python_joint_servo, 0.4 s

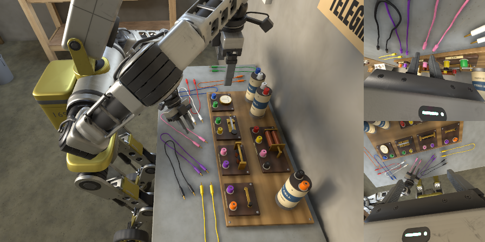R joints 139 12 -111 72 -42 98 -126, 425 -42 449, 0 0 -100, 0 -100 0, 110. L joints 60 48 -100 136 19 -59 -122, 332 47 72, 45 -46 -76, 72 69 0, 24. Torso joints 411. Base. Camera 291 -582 845, 1 66 -75, 100 -4 -2
right.servo_j([2.427, 0.202, -1.944, 1.252, -0.736, 1.710, -2.196])
right.gripper.move(0.110)
left.servo_j([1.051, 0.832, -1.740, 2.380, 0.339, -1.022, -2.132])
left.gripper.move(0.024)
torso.move(0.411)
base.move(0.000, 0.000, 0.000)

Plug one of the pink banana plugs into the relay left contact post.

left.servo_j([1.037, 0.821, -1.746, 2.354, 0.323, -1.008, -2.130])
